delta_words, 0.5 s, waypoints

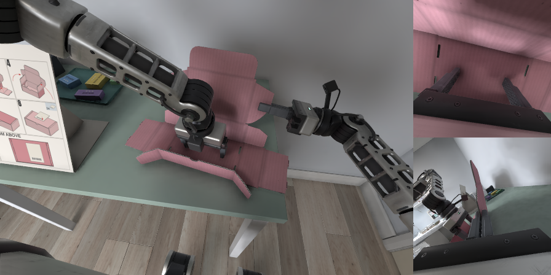R 149 318 374, -94 -6 32, 29 34 90, 2. L -6 418 311, 7 98 21, 94 0 -33, 97. Base. Head 12 50. Camera 435, 0 77 64, 100 0 0

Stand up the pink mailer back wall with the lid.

R left 12 up 7 near 23 tipaway 15 ccw 15 tipright 2 close 2 L down 6 near 2 tipaway 0 open 1 B500500500 E500500
